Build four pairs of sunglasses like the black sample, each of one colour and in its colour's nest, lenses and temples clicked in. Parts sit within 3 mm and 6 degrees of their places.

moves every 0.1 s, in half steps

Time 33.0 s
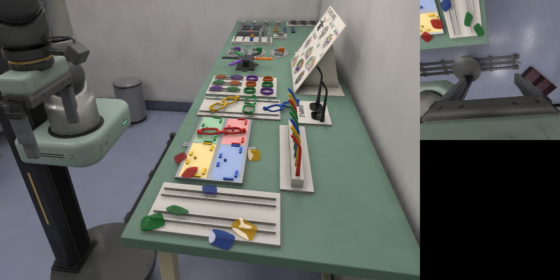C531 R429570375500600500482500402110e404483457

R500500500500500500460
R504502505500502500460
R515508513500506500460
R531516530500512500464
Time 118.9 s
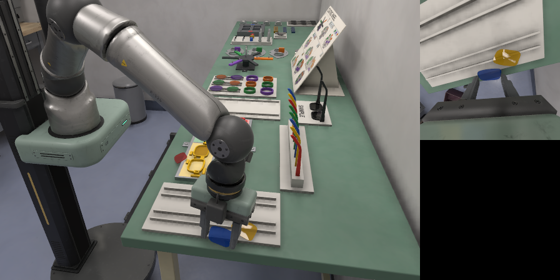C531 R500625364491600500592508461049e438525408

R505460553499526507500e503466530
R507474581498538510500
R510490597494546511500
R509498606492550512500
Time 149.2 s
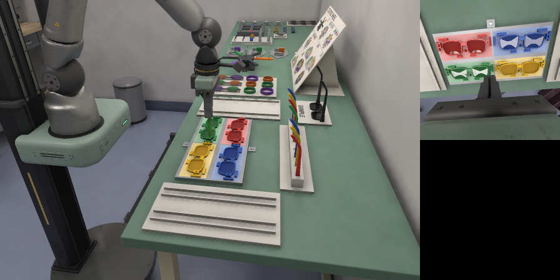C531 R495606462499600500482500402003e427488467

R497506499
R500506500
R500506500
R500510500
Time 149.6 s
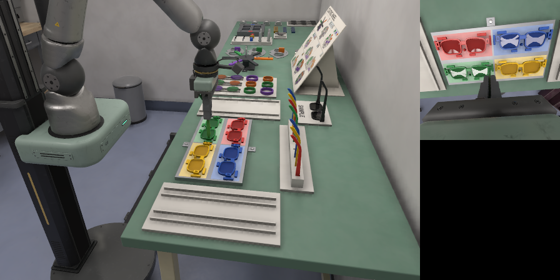C531 R495607462499600500482500402003e428488467

R500514500
R500514500
R500516500
hold
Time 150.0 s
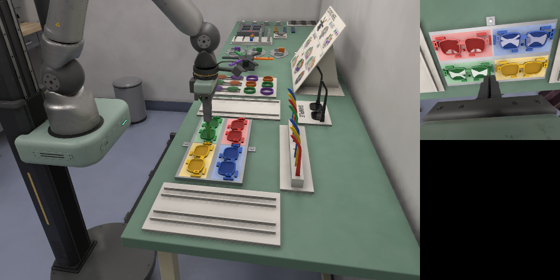C531 R495609462500600500482500402003e429488467

hold
R500508500
R500502500
hold
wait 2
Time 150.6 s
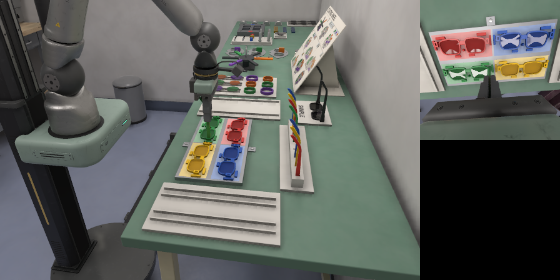C531 R495609462500600500482500402003e429489467

R500502500500500500511
hold
hold
hold
R502498499
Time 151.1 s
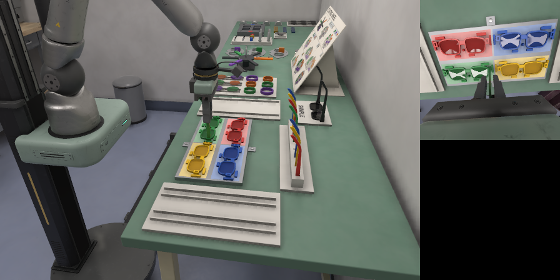C531 R495609462500600500482500402014e429489467

R514498498
R529500496
R555502490
R579502485
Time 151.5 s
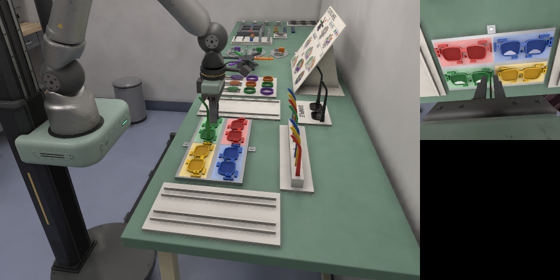C531 R501609461500600500482500402014e434491466

R595506480
R601506480499500498500
R604506478e567548478
R604506478500498496500
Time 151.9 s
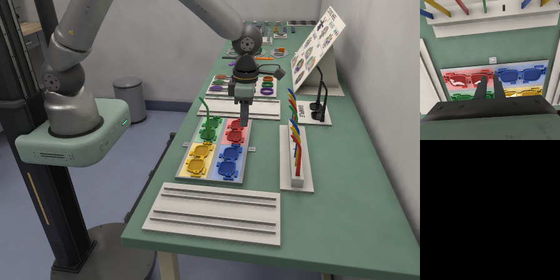C531 R524610456500600500482500402014e449501462

R597506477
R587504484
R563504488499500498500
R538502491
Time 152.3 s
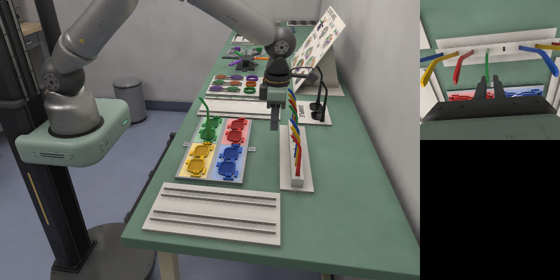C531 R542611452501600500483500402014e461512459

R516500497
hold
R500498500
hold
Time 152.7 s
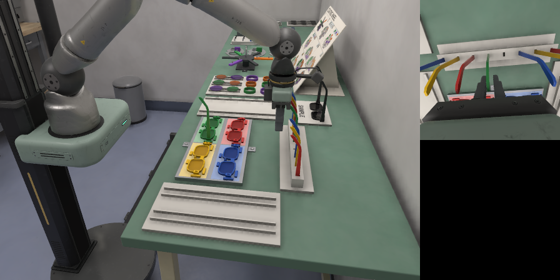C531 R544611451502600500483500402014e462513459

hold
hold
R510500498
R522500496
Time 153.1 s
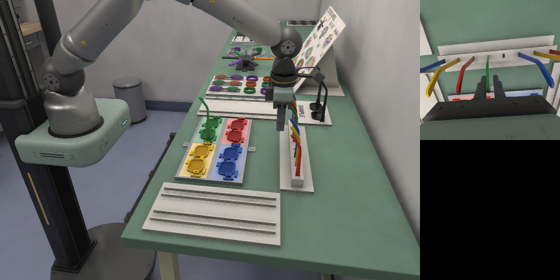C531 R546611451502600500483500402014e463514459

R537500494
R547500492
R541500494
R527500496
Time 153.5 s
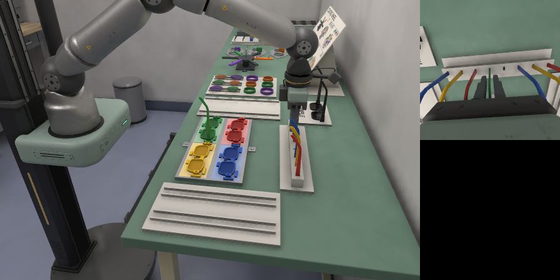C531 R555611450501600500483500402014e468521458

R513500499
hold
R500500500
R500498500499500498486
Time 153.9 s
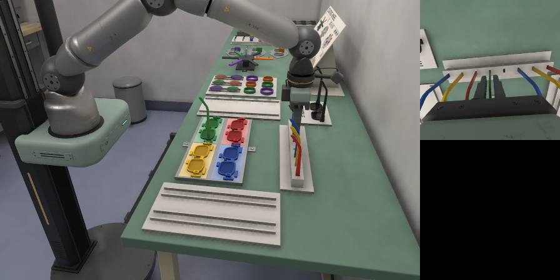C531 R556611449502600500483500402014e470523458

hold
R500500500
hold
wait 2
R500490500
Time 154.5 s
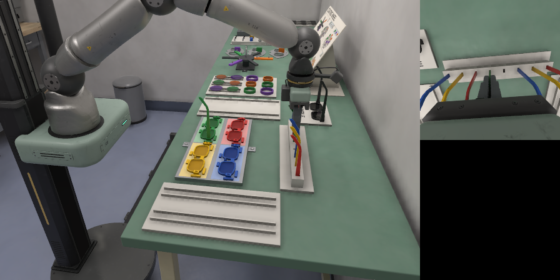C531 R556611449502600499483500402003e469522459

R500478500
R500468500
R498464501
R498468501
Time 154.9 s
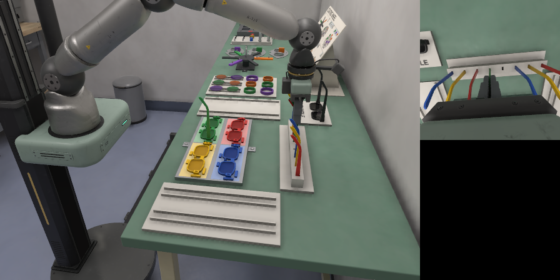C531 R556604449502600499483500402003e468520459

R498476501
R490490502
R477498506
R456500520
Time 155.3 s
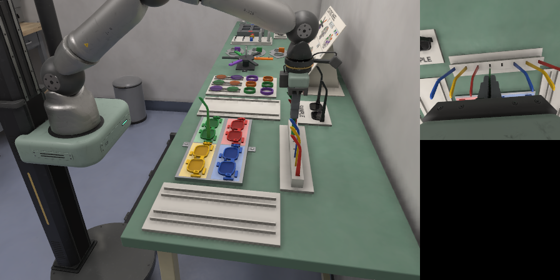C531 R553601450503600499483500402003e465517459

R439502535501500502500
R430502554
R429504566
R429504570501500502500
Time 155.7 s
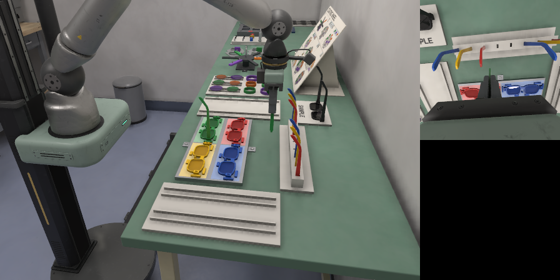C531 R538602461502600499483500402003e455505464

R432504571
R432506573
R431506574501500502500
R430504572
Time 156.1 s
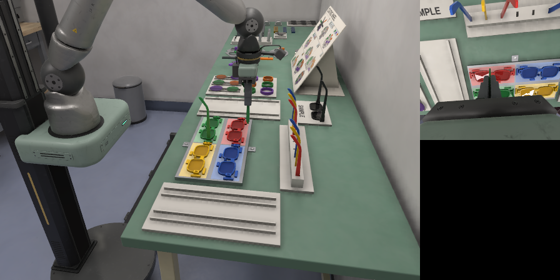C531 R525603476502600500483500402003e445497471

R432504571
R440504565
R446504556501502502500
R461502540
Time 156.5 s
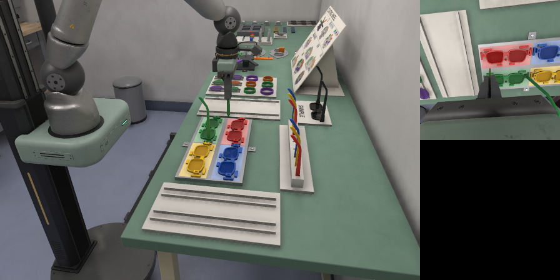C531 R509604492501600500482500402003e437492477

R479500525501500502500
R492502510
hold
R500500500
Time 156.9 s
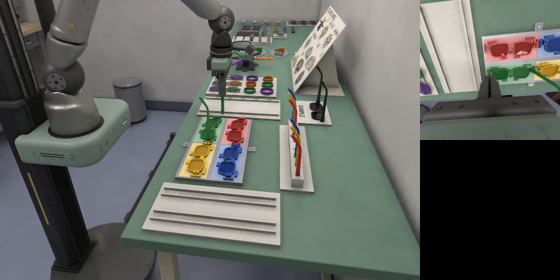C531 R506604496500600501482501402003e436492478

hold
R498500501
R489502501
R479504503
R478504504
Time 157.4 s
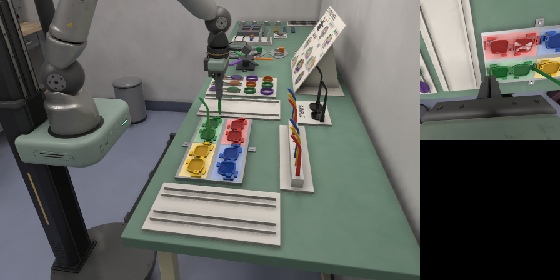C531 R503605496500600501482501402003e434491478

R480506505498500501500
R488508503
R498506501
R501506497
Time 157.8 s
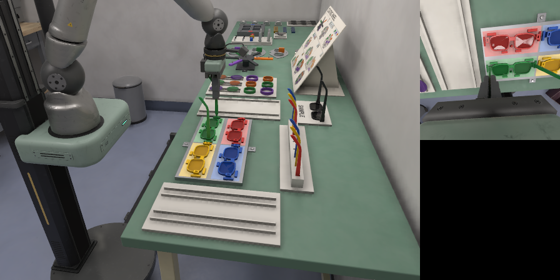C531 R501606497500600500482500402003e434490478

R500506500
R500510500
R500514500
R500516500
